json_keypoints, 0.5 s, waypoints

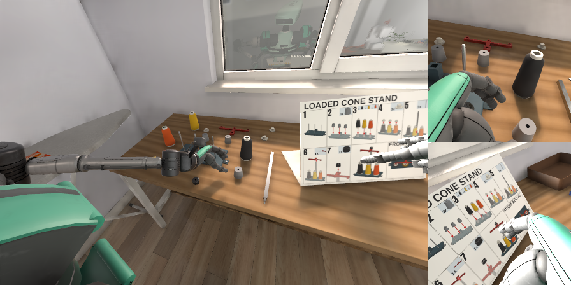R 552 -130 238, 46 55 -70, 77 -64 1, 96, tips 15 -12 123, 23 106 124, 6 106 125, -10 40 66, -21 39 60. L 491 260 80, 38 -59 -71, -85 -53 -2, 53, tips 15 -13 124, 24 -81 126, 6 -81 125, -10 -40 67, -21 -39 60. Base. Head 33 28. Camera 164 49 485, 63 47 -61, 53 -84 -11
{"right": {"points": [496.4, -195.1, 321.8, 507.1, -92.5, 237.3, 596.2, -166.8, 238.1], "thumb": [15.1, -12.3, 123.0], "index": [23.2, 105.6, 124.3], "middle": [6.1, 106.4, 125.3], "ring": [-10.0, 39.8, 66.2], "little": [-21.4, 39.1, 60.0]}, "left": {"points": [445.7, 330.8, 165.5, 460.3, 240.7, 79.6, 522.5, 279.2, 80.9], "thumb": [15.1, -12.7, 124.3], "index": [23.7, -80.8, 125.6], "middle": [6.0, -80.8, 125.3], "ring": [-10.0, -40.4, 66.6], "little": [-21.0, -39.3, 59.7]}, "base": [0.0, 0.0, 0.000], "head": [0.569, 0.493]}

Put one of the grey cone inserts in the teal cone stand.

{"right": {"points": [496.3, -195.2, 321.7, 507.0, -92.6, 237.3, 596.1, -166.8, 238.0], "thumb": [14.9, -12.0, 123.1], "index": [23.1, 105.7, 124.2], "middle": [6.0, 106.4, 125.3], "ring": [-10.6, 39.6, 66.8], "little": [-21.0, 38.3, 60.1]}, "left": {"points": [472.7, 288.5, 115.2, 487.4, 198.3, 29.2, 549.6, 237.0, 30.5], "thumb": [15.1, -12.4, 124.3], "index": [23.7, -81.0, 125.6], "middle": [6.0, -81.0, 125.3], "ring": [-10.1, -40.4, 66.9], "little": [-20.6, -39.3, 59.9]}}
